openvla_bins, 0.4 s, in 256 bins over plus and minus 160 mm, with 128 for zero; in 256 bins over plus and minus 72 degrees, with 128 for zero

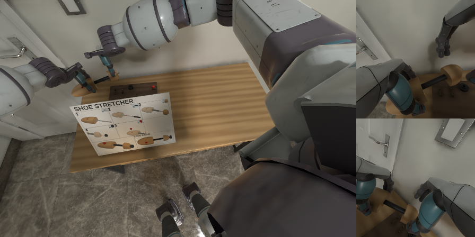R -374 -276 741, -19 46 87, -54 -79 30, 74, tips 21 11 153, 30 105 155, 6 105 155. L -491 -191 759, 18 35 92, 54 75 -39, 73, tips 22 -10 154, 31 -102 155, 6 -105 154. Base. Camera 748, 0 -46 -89

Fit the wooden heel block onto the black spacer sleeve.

129 125 122 128 128 128 158 128 128 128 128 128 128 128 128 128 128 128 128 128 128 128 125 128 128 128 128 128 128 128 128 128 128 128 128
